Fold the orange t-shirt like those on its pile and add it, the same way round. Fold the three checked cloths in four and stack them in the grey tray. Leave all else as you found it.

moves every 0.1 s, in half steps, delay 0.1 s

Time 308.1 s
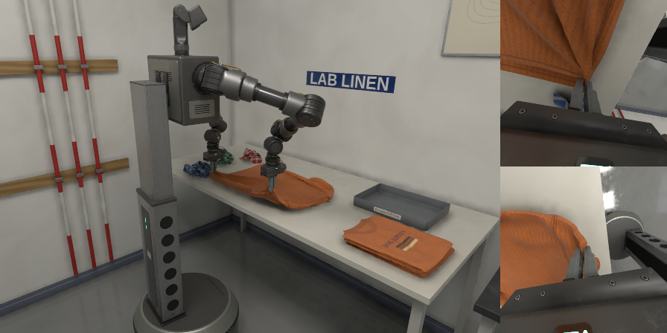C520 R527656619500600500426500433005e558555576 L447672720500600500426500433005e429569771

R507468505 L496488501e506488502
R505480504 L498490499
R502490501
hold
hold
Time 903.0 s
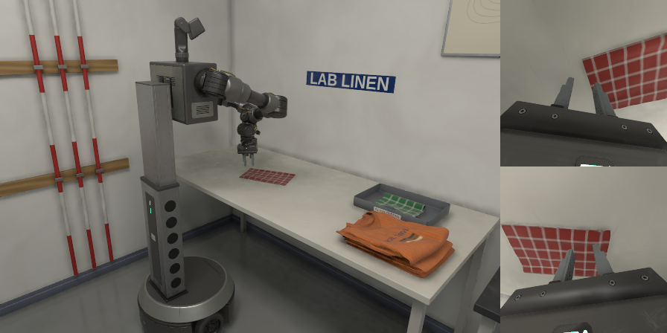C520 R499664728510599508402508519035e535570685 L499664771500600502560502420037e449571791

R470498512497520509500 L505500508498460499500e500502500
R469500514497520509500 L505500510498458499500
R469500514497520509500 L502500511498458499500
R470500512497520508500 L503500510498462499500
R477500511498516506500 L502500507498468499500
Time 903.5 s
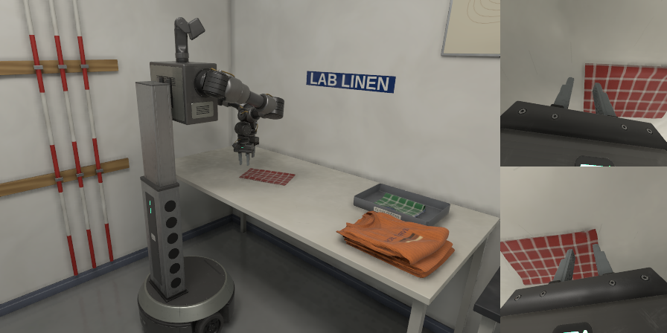C520 R491664731504600504407502537035e530573690 L500664773500600501585500447037e448571792

R483500506498512506500 L503498503498476499500
R490500505499508504500 L501498503500484500500
R495500502
L500500500
hold
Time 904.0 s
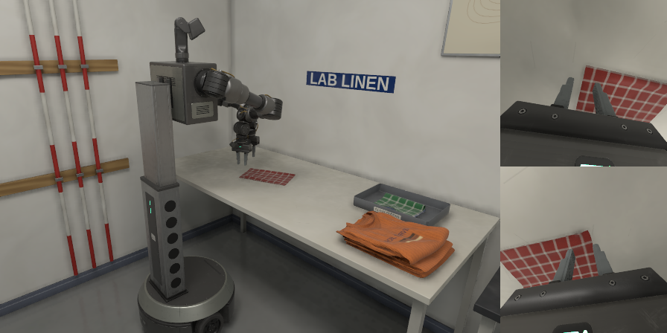C520 R489664732501600503409500542035e529574691 L501664774500600500591500458037e448572792

hold
R498504499 L501506498498500499500
R497512501499500497500 L503514499
R496526505497498497500 L505526498499498497500
R495536507495498496500 L505536498498498495497
R493546508496498494500 L508546496496498492500
